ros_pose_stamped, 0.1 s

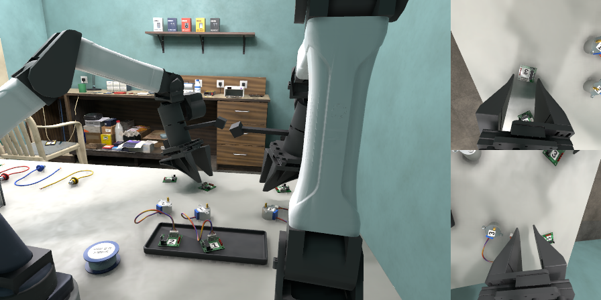R 382 -226 850, 19 21 -96, 91 33 25, 28. L 432 -72 833, -9 -34 -94, -93 37 -5, 44. Camera -183 -252 1092, 94 19 -29, 21 -98 2
right_pose: {position: {x: 0.3824, y: -0.2263, z: 0.8499}, orientation: {x: 0.560, y: 0.816, z: 0.143, w: 0.018}}
right_gripper: {position: 0.0277}
left_pose: {position: {x: 0.4324, y: -0.0721, z: 0.8329}, orientation: {x: 0.550, y: -0.816, z: 0.119, w: 0.134}}
left_gripper: {position: 0.0438}

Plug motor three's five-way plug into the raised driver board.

right_pose: {position: {x: 0.3784, y: -0.2401, z: 0.8497}, orientation: {x: 0.645, y: 0.753, z: 0.132, w: 0.003}}
right_gripper: {position: 0.0278}
left_pose: {position: {x: 0.4323, y: -0.0721, z: 0.8329}, orientation: {x: 0.549, y: -0.816, z: 0.119, w: 0.134}}
